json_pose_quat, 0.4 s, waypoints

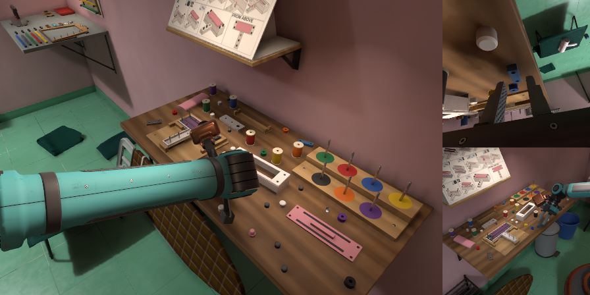R 522 94 32, 14 66 -74, -98 21 1, 30. Camera 214 -334 588, 51 59 -63, 74 -67 -3
{"arm": {"position": [0.522, 0.094, 0.032], "rotation": [0.277, -0.586, 0.726, 0.227], "gripper": 0.030}}

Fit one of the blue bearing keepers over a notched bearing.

{"arm": {"position": [0.524, 0.105, 0.021], "rotation": [0.278, -0.586, 0.726, 0.227]}}
